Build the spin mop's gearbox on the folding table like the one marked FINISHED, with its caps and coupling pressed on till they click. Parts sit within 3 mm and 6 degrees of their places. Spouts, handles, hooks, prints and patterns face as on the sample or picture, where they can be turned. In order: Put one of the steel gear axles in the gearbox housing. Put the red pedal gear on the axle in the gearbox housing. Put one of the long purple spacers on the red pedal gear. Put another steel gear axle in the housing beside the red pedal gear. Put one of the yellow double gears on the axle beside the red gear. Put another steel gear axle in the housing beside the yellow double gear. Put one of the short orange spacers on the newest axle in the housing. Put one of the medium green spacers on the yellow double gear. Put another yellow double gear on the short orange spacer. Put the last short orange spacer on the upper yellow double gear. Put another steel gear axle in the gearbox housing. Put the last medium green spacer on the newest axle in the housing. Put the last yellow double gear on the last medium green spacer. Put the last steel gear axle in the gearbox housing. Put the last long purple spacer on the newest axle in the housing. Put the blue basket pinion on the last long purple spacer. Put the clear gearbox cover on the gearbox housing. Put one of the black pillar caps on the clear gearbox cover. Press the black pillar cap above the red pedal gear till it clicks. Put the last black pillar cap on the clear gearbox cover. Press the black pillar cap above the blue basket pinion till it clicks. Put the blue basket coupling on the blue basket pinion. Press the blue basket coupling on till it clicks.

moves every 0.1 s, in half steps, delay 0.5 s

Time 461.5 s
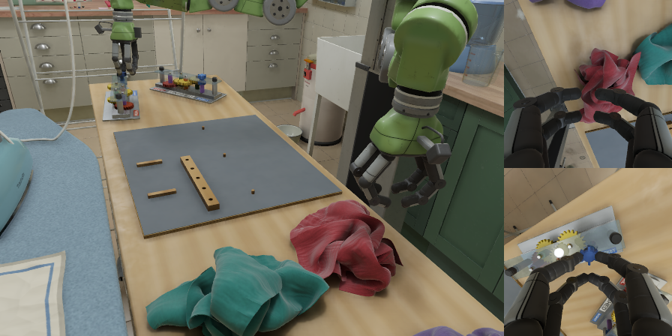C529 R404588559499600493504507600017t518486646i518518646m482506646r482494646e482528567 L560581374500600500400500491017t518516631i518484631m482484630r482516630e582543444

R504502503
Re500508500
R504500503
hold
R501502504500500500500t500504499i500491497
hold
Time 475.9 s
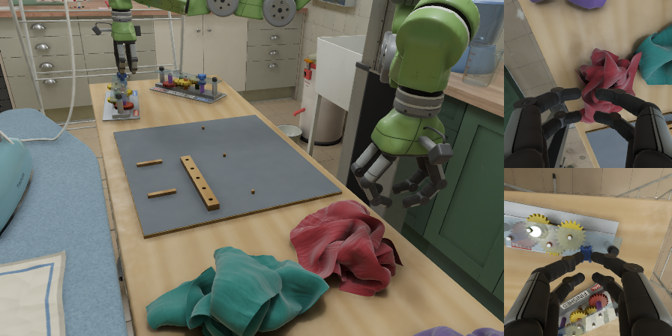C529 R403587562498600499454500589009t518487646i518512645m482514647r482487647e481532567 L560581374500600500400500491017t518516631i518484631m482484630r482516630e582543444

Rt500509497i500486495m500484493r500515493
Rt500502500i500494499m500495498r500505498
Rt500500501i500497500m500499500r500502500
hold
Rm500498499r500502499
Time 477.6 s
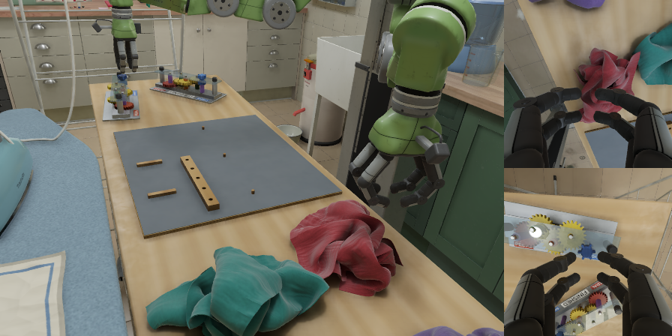C529 R406582562492600496453500588053t518465647i518533647m482533647r482467647e487533568 L559581374500600500400500491017t518516631i518484631m482484630r482516630e582543444

R524486500515500470500e468456485
R518488501512500476500e466470486
R516490501509500481500e471478489
R512492502506500487500
R508496501503500492500
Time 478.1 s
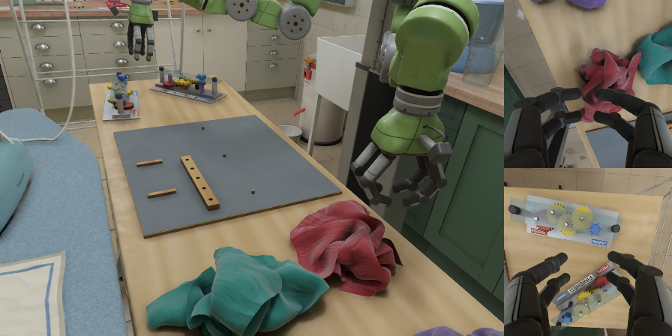C529 R417574563494600497453500588059t518462646i518538647m482537647r482462647e494530568 L560581374500600500400500491017t518516631i518484631m482484630r482516630e582543444

R504498501503500496500
hold
hold
hold
hold
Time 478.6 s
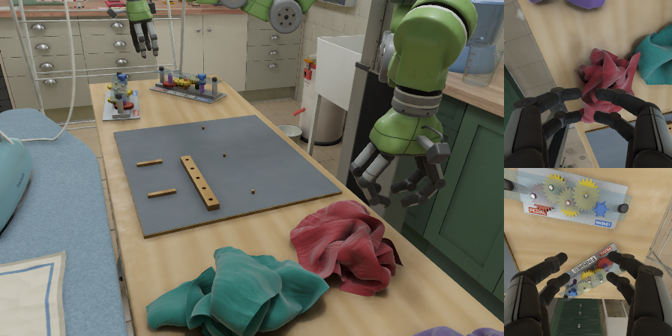C529 R421571563512599506453500588059t518462646i518538647m482537647r482462647e489524566 L560581374500600500400500491017t518516631i518484631m482484630r482516630e582543444

hold
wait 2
Lt500505500i500495500m500495501r500505501
Lt500511501i500489500m500489501r500511501
Lt500515500i500485500m500484501r500516501
Lt500514504i500485504m500485504r500515504
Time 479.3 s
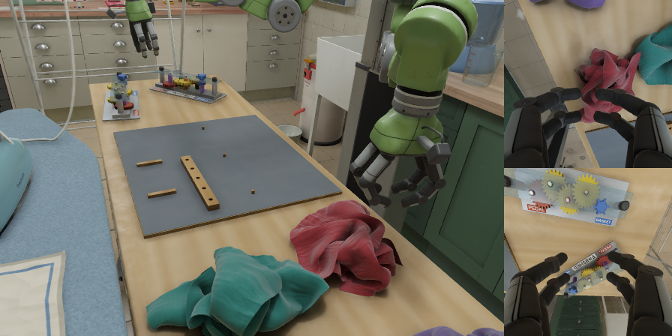C529 R421571563513599507453500588060t518462646i518538647m482537647r482462647e489524565 L560581374500600500400500491017t518516631i518484631m482484630r482516630e582543444

Lt500509504m500490504r500510504
hold
hold
hold
hold
hold
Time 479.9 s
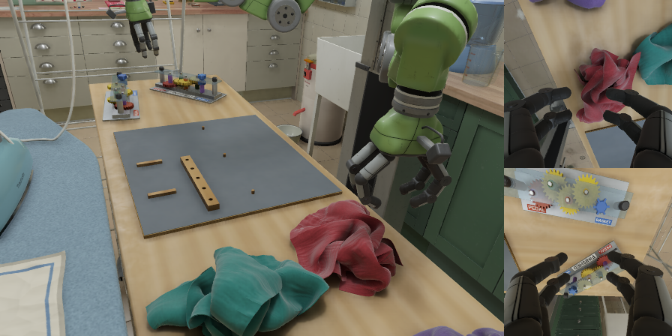C529 R421571563513599507453500588060t518462646i518538647m482537647r482462647e489524565 L559581374500600500400500491052t518534634i518466634m482466634r482534634e582543444

hold
hold
hold
hold
hold
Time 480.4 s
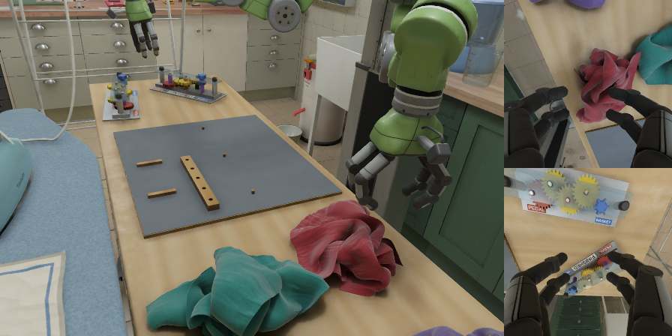C529 R421571563513599507453500588060t518462646i518538647m482537647r482462647e489524565 L559581374500600500400500491055t518535635i518465635m482465635r482535635e582543444

hold
hold
hold
hold
hold
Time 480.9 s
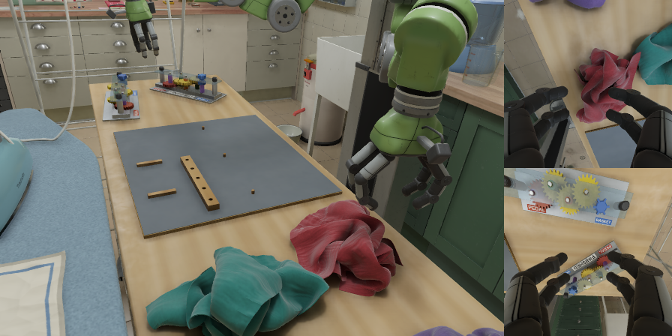C529 R421571563513599507453500588060t518462646i518538647m482537647r482462647e489524565 L559581374500600500400500491055t518535635i518465635m482465635r482535635e582543444

done
